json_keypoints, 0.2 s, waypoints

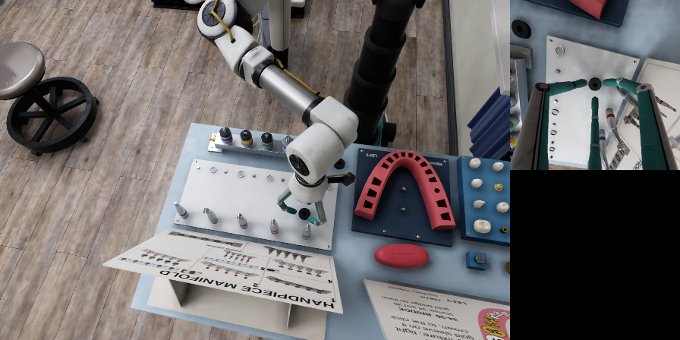R 595 -155 32, 0 0 -100, 96 -26 0, 38, tips 0 -25 200, 22 12 200, -22 13 200. Base. Camera 905 -147 868, -42 -17 -89, -22 97 -8
{"arm": {"points": [594.3, -154.6, 152.3, 566.8, -147.2, 32.2, 622.4, -162.4, 32.4], "thumb": [0.0, -24.9, 199.5], "index": [21.5, 12.4, 199.6], "middle": [-22.3, 13.0, 200.0]}, "base": [0.0, 0.0, 0.000]}

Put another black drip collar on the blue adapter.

{"arm": {"points": [593.3, -153.8, 144.0, 565.8, -146.2, 23.9, 621.4, -161.6, 24.1], "index": [21.6, 12.4, 199.5], "middle": [-22.8, 13.0, 200.0]}, "base": [0.0, 0.1, 0.000]}
